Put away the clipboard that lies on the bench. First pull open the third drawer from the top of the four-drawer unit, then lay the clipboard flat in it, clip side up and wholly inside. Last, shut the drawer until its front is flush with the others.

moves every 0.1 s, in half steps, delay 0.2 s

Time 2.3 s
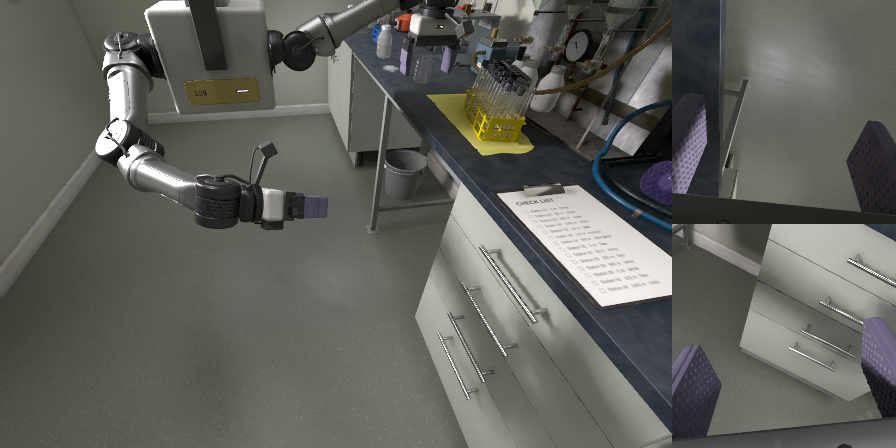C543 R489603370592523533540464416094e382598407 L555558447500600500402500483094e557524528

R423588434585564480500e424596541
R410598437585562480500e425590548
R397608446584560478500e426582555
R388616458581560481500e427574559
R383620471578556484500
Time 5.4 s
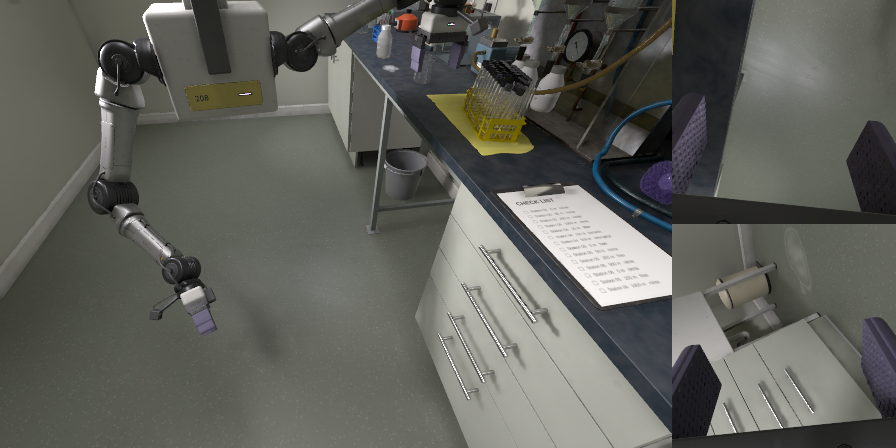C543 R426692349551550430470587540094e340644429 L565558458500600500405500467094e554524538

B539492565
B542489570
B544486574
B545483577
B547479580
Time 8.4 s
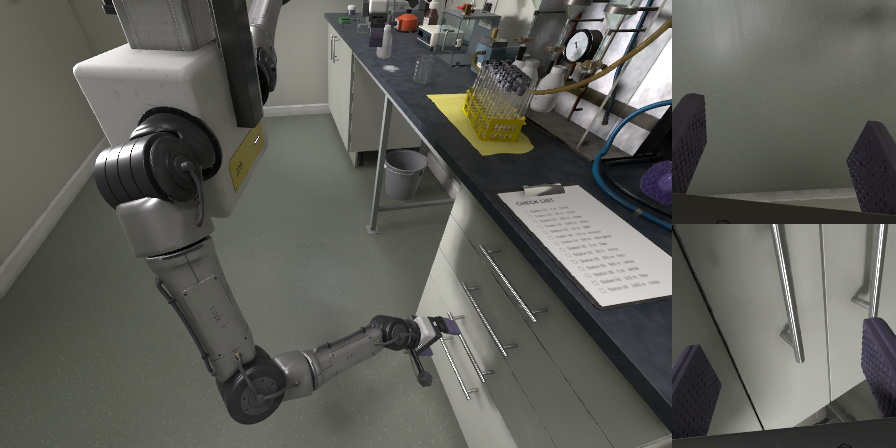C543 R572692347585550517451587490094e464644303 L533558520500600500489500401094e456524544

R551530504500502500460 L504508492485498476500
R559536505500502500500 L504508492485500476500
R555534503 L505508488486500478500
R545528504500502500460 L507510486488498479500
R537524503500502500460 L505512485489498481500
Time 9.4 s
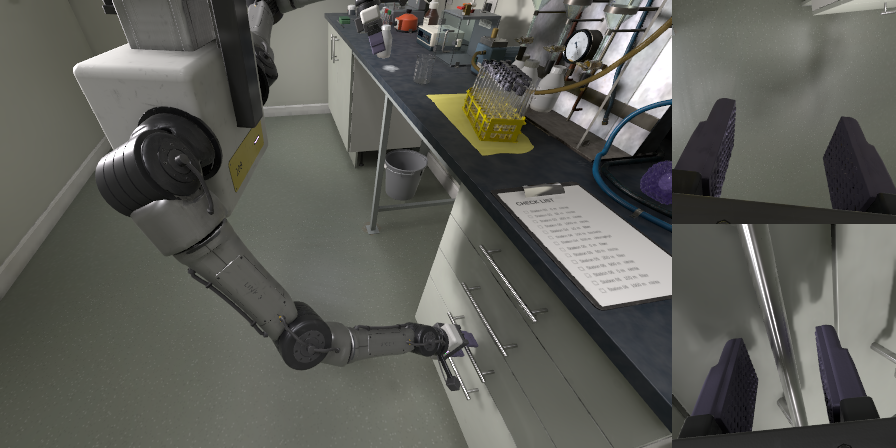C543 R594705349585550515451587491037e484642324 L536563513535591479488482402060e445539549

L514518467496500493500
L517520464496498495500
L519520460497498497500
L519520460
L521520456
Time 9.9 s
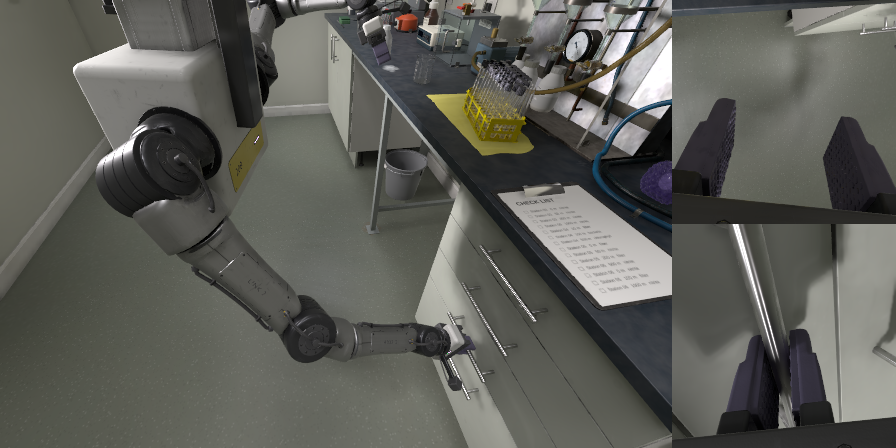C543 R595706350585550515451587491012e487641327 L540568505542587475488478403060e447542550

R499498498 L521520451501498502500
R479498494 L523520447
R454498489 L524520445503498503500e610632488
R422498485 L522522442504496505500e616620470
R388498480 L518522438505496506500
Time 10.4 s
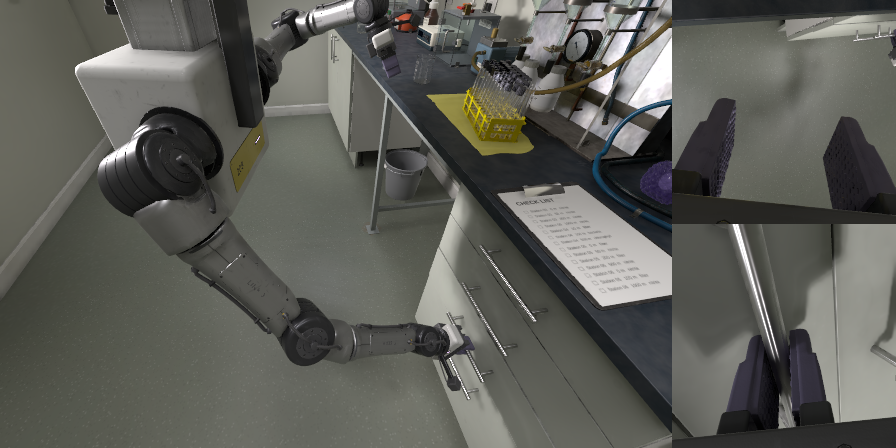C543 R593706349585550515451587492012e483643325 L548574490542588477490479403060e470566550

R378498477 L517522433505498506500
R395500479 L525516431505498506500
R411500481 L534512432505496506500e583518453
R411500481 L533510430505494506500e575496455
R401500479 L526512428505494506500e569484455
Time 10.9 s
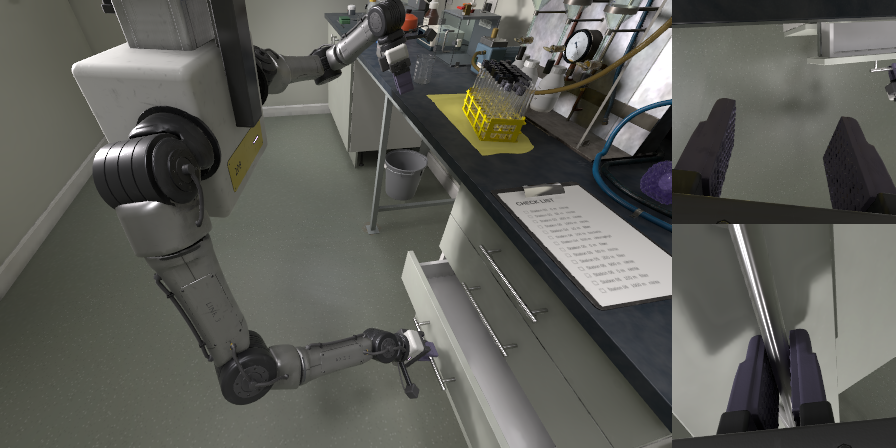C543 R564706344585550514451587492012e454650310 L554579472538591482494483402060e498581537

R395500479 L525512424504496505500e565478453
R398500479 L527510424504496505500e562474453
R402500478 L530508424504496505500e561474448
R402500478 L530506424504494502500e559474442
R400500478 L529506420504494502500e554468443
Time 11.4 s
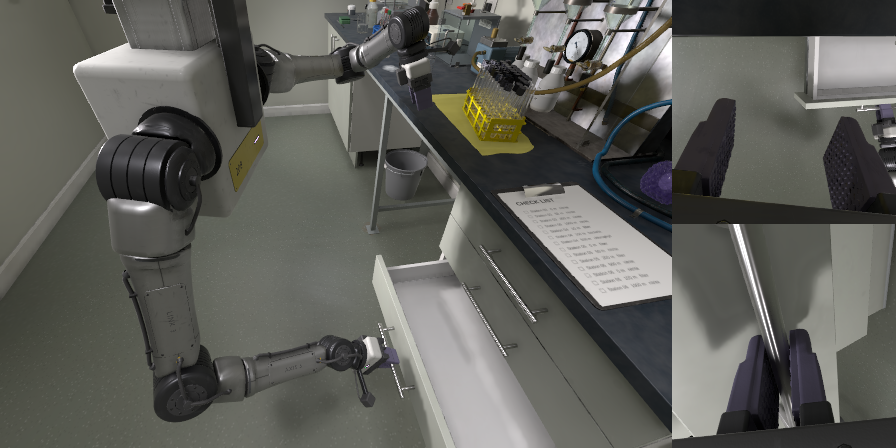C543 R537706340586550514451587492012e428649305 L562581452534593488499488401060e516575523

R397502477 L528506421503494503500e550466442
R400502478 L529504423503494503500e549478434
R405502478 L529504423503494503500e545484433
R414502479 L526504423503494503500e539474435
R432502482 L527504424504494502500e537474429
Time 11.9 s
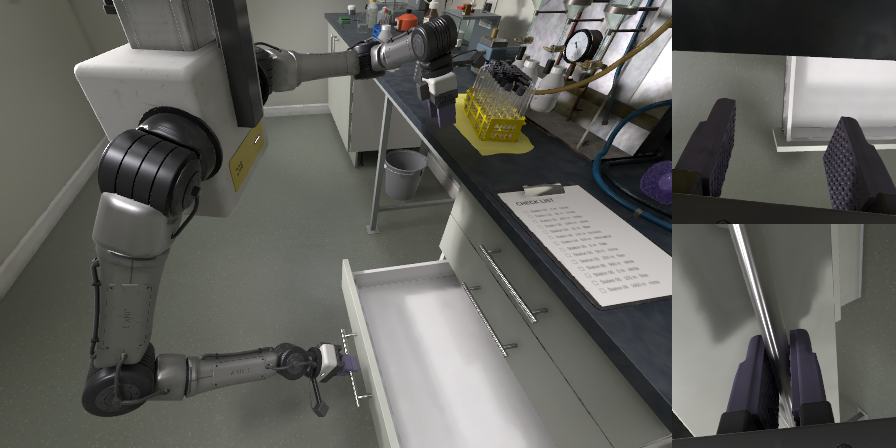C543 R510706335586549514451587492012e401643307 L571583431532595494506491401060e530568505

R453502485 L529504426503496500500e533486430
R478502490 L527504427501496502500
L527502430501494502500
L527502433503494500500
L525506437504496502500
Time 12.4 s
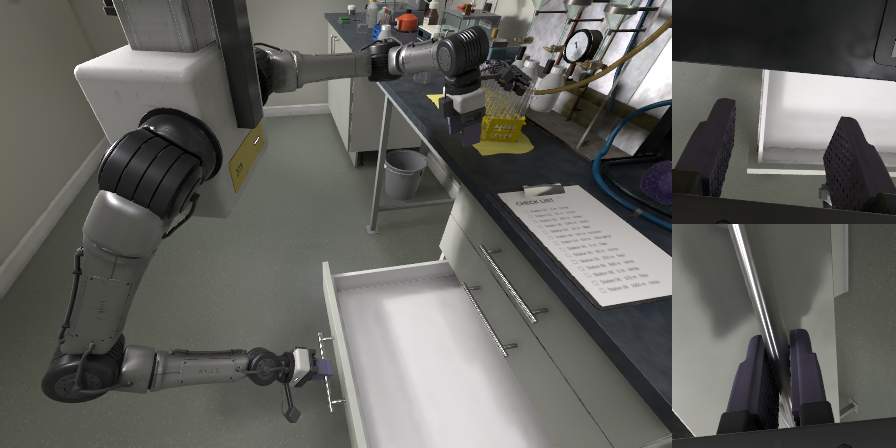C543 R499706333586550515451587492012e392640310 L578584411530595498511495401060e539564485

L523506438503496503500
L523506441501496502500
L523506444501498502500
L520508446503498503500
L518508450503496503500
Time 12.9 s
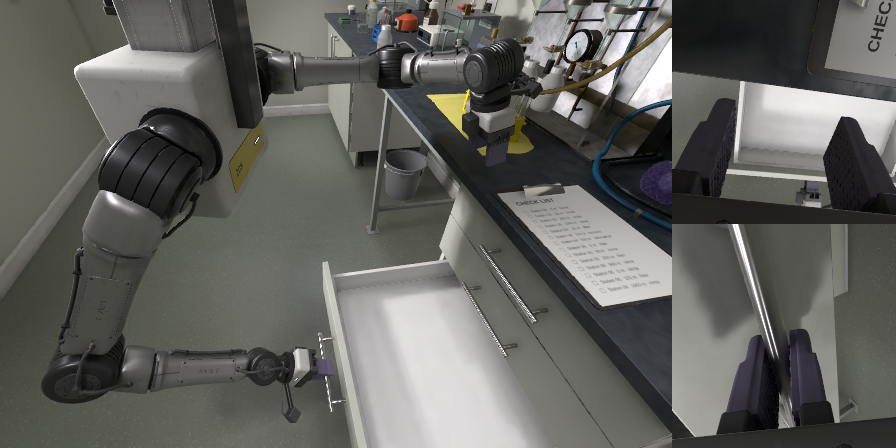C543 R499706333586550515451587492012e392640310 L585586395528596502515498401060e542563467

L518508456503498503500
L512504474
hold
hold
hold
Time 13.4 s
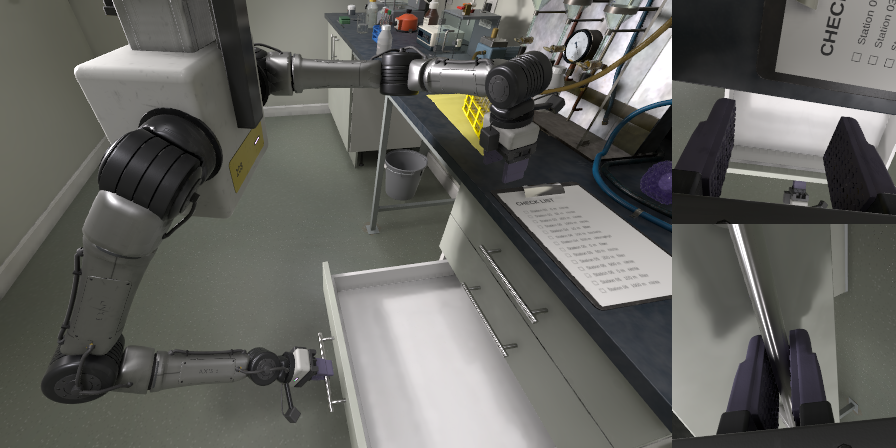C543 R499706333586550515451587492012e392640310 L588587386525597505517500401060e543562455

hold
hold
L499500496
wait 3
L523502502500500494500
L549506505502500487500e499490496
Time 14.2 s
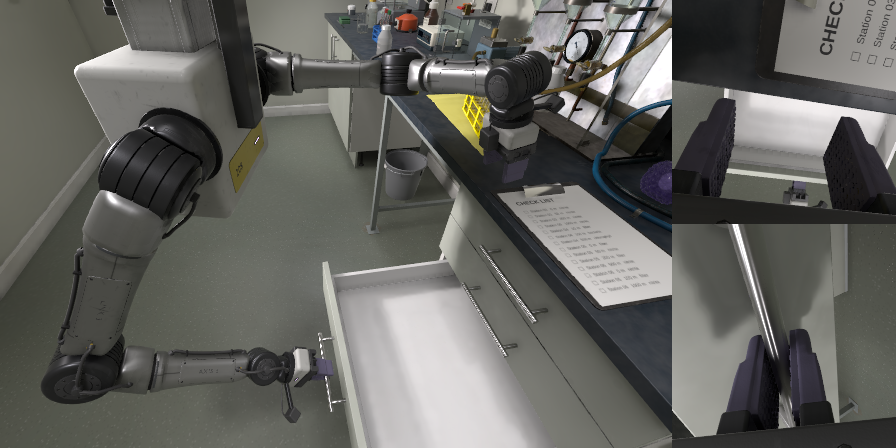C543 R499706333585550515451587492012e392640310 L588587386525597504517500401060e543562455

L574510510504500483500
L590512513503500479500
L587518513502500480500
L576518512501500483500
L557520509502500487500
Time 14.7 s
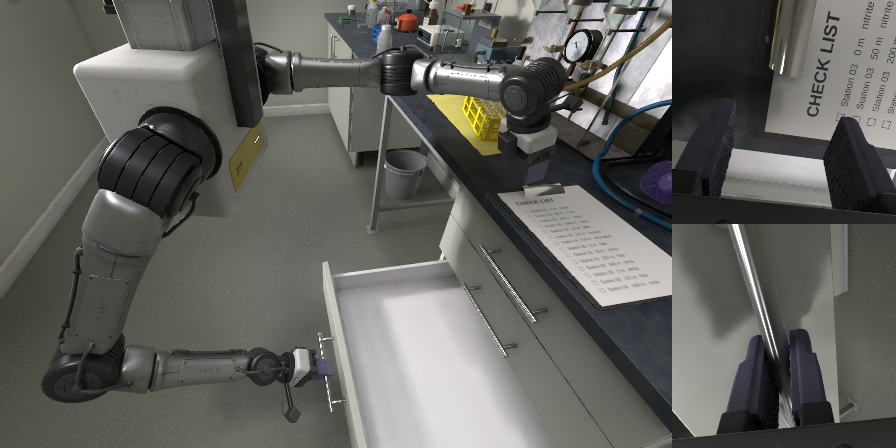C543 R499706333585550515451587492012e392639310 L603589388537593507517500401060e542561453

L541524505502500490500
L528528502
L523530502
L518530500
L513528500
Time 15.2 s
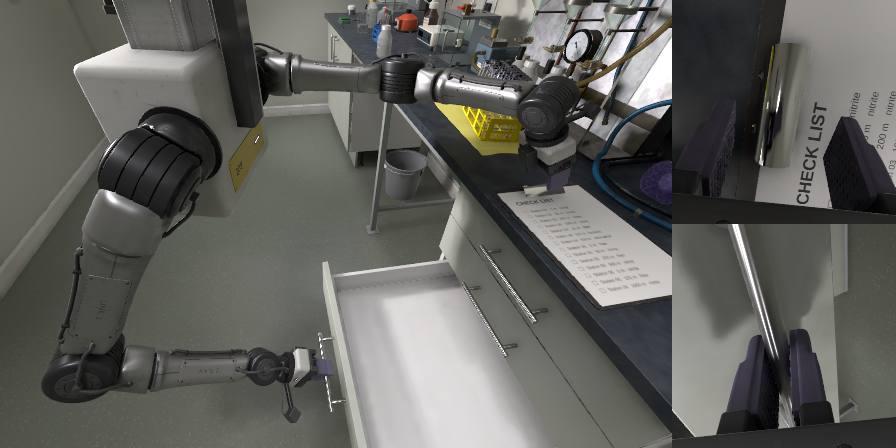C543 R499706333585550515451587492012e392639310 L617596391546589508517500401060e542564447

L507516499
hold
L500500497
L500500497500500500460
L500500497500500500460
L500500497500500500460
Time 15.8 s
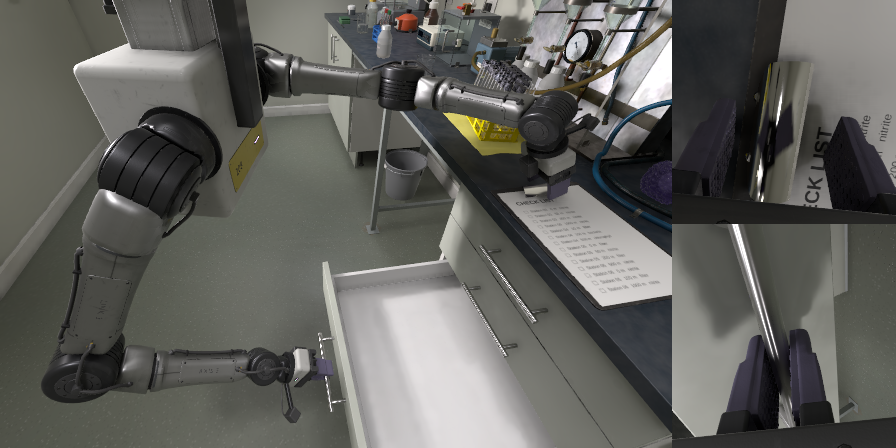C543 R499706333585550515451587492012e392639310 L621601391546588508517500401060e541566445

L499500498500500500460
L499500498500500500460
L502500499500500500463
L500500497
hold
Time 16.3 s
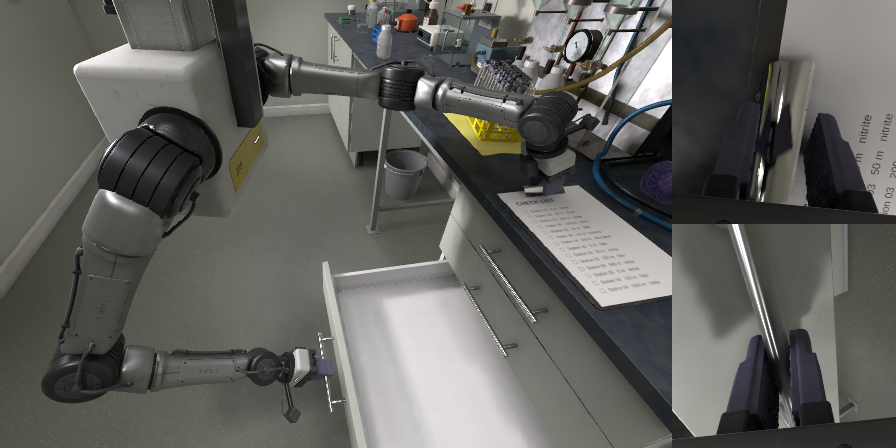C543 R499706333585550515451587492012e392639310 L620601391546588508517501401030e541566445

L500496497
L495478497
L490460495e502474512
L485456495
L482464494
L489478496
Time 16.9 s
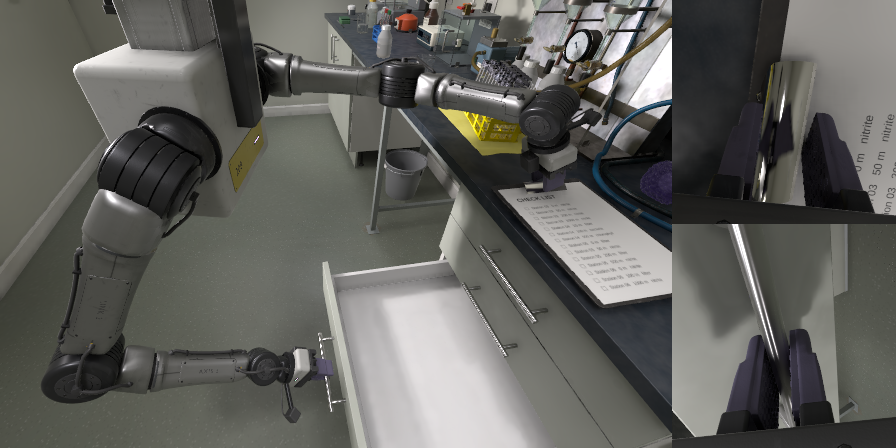C543 R499706333585550515451587492012e392639310 L619596391546588509517501401029e542562446

hold
hold
hold
L480498488496500498500
L456496479
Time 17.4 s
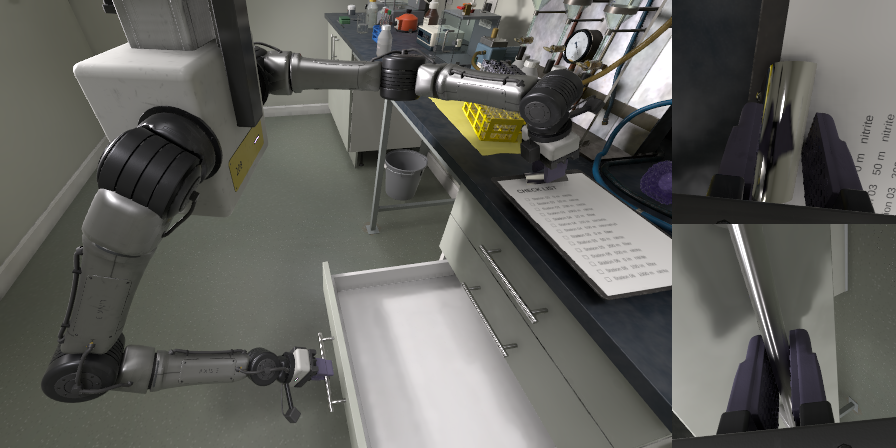C543 R499706333585550515451587492012e392639310 L617592391546588509517501401029e542561447

L436496471
L421494465
L410494459e502498509
L407494458e501496504
L405494460e500502497
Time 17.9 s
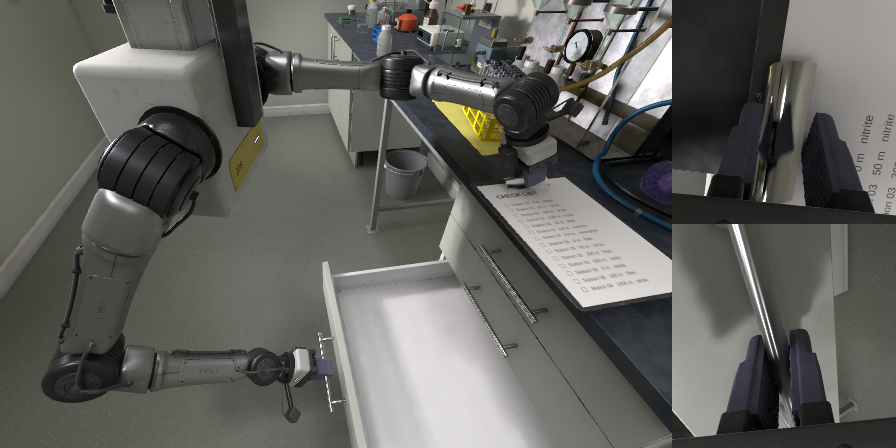C543 R499706333585550515451587492012e392639310 L598591383547588508517500401029e542562452

L404494458e499502490
L403494457e499500483
L406494457e498484473
L406500457e496464474
L407512458e494462465
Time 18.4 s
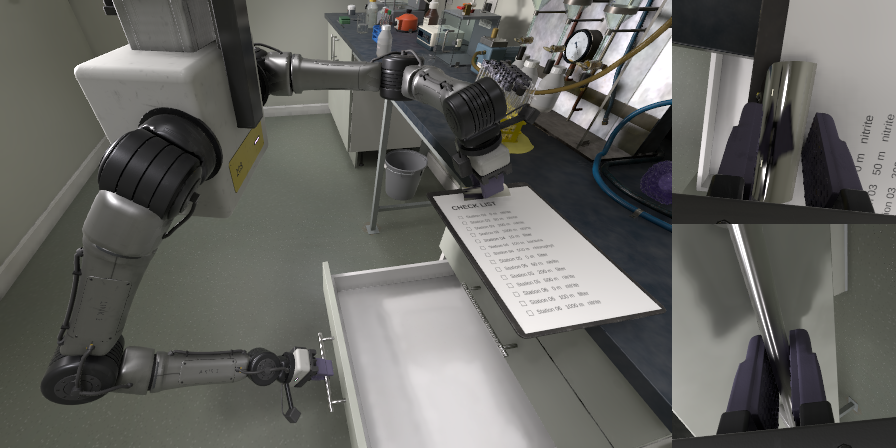C543 R499706333585550515451587492012e392640309 L572590372547588508517500401029e542561449

L416536463e495494470
L427560467e497538469
L451578476e496560474
L471594485
L488600492
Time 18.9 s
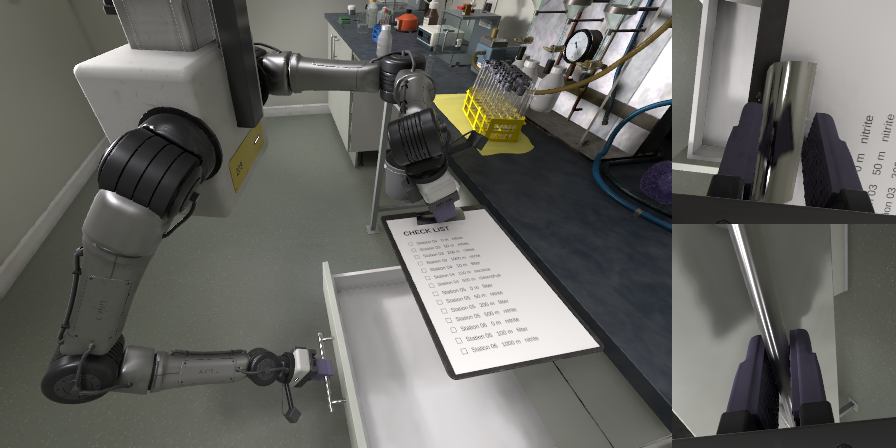C543 R499706333585550515451587492012e392639310 L551603364546588508517500401029e541564441

L497600497
L502600499e493554498
L500600497e492552499
L497600497e489554496
L499602498e487554498
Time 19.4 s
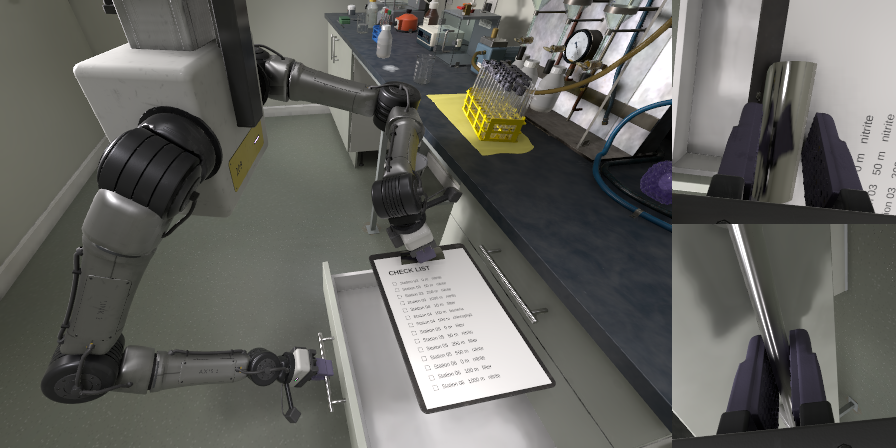C543 R499706333585550515451587492012e392639310 L550628363546588508517500401029e540577440

L500600497
L500600497
L497598497
L499600498e478552490
L500600497e476548484
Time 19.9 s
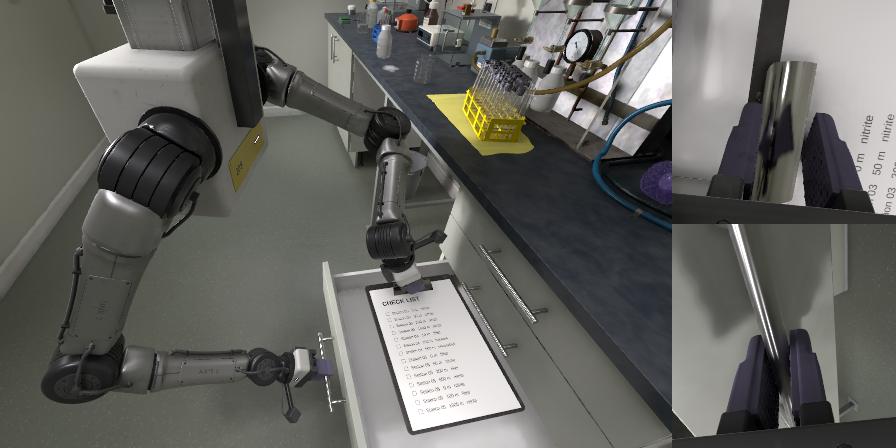C543 R499706333585550515451587492012e392639310 L550657363546588508517500401029e535593438

L500600497e472552482
L500600497e467554483
L500598497e463554479
L499590496e463548479
L499580496e465542477
